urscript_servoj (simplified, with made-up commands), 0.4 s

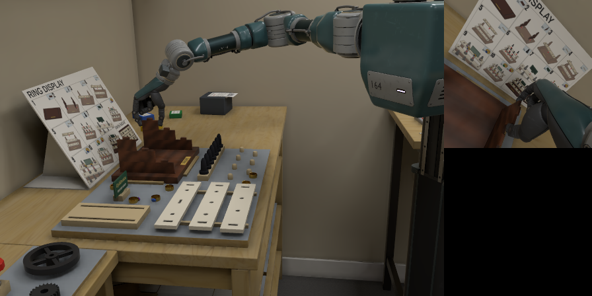R joints 88 91 -98 89 -114 50 -140, 484 -583 122, -2 -2 -100, 86 -52 -1, 30, tips 15 15 124, 15 75 125, 6 45 62, -10 43 56, -22 42 50. Torso joints 739. Base. Camera 782 802 478, -34 -89 -30, -93 37 -4
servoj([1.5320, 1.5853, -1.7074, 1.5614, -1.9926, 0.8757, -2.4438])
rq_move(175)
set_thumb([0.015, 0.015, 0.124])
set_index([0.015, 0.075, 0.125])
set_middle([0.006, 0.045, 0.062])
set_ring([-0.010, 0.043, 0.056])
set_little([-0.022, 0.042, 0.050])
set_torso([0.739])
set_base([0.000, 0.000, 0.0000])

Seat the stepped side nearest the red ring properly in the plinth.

servoj([1.5352, 1.5860, -1.7030, 1.5618, -1.9896, 0.8834, -2.4486])
rq_move(162)
set_thumb([0.015, 0.011, 0.124])
set_index([0.015, 0.078, 0.125])
set_ring([-0.009, 0.042, 0.056])
set_little([-0.022, 0.041, 0.051])
set_base([0.000, 0.000, -0.0004])
